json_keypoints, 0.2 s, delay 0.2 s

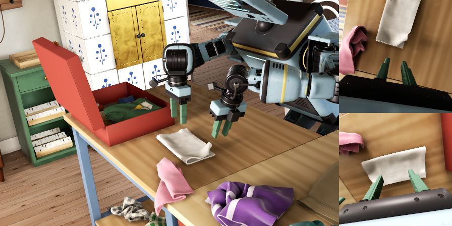R 616 61 121, 9 -1 -100, -11 -99 0, 65. L 573 248 109, 16 -34 -93, -99 1 -17, 30. Base. Camera 1390 1459 791, -43 -82 -38, -86 51 -11
{"right": {"points": [605.6, 62.1, 240.5, 620.4, 103.4, 121.0, 611.3, 19.1, 120.9]}, "left": {"points": [554.4, 288.9, 219.9, 548.7, 248.4, 104.3, 597.6, 248.0, 112.8]}, "base": [0.0, 0.0, 0.000]}

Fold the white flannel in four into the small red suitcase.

{"right": {"points": [601.9, 65.2, 198.4, 616.6, 103.4, 79.0, 608.3, 25.0, 78.8]}, "left": {"points": [554.2, 289.3, 219.5, 548.7, 248.7, 104.0, 597.6, 248.3, 112.5]}, "base": [-0.1, -0.1, 0.000]}
